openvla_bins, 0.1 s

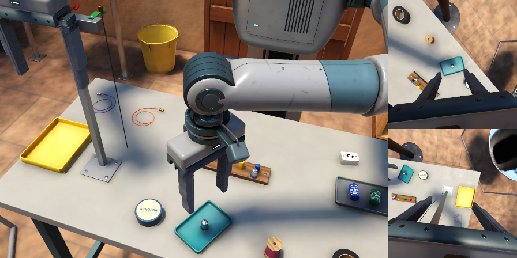R -273 -106 685, 1 72 69, -94 -22 25, 128. L 22 125 681, 1 73 68, -80 41 -43, 70. Camera 680, -1 -73 -69

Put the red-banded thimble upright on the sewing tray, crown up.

done
